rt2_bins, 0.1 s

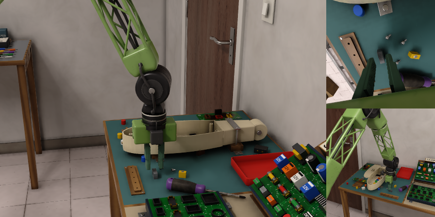R 765 -190 826, 0 0 -100, 100 1 0, 24. Base. Camera 583 -1248 1414, 18 92 -36, 98 -19 0

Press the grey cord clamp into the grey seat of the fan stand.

0 128 128 123 128 128 128 197 128 128 128
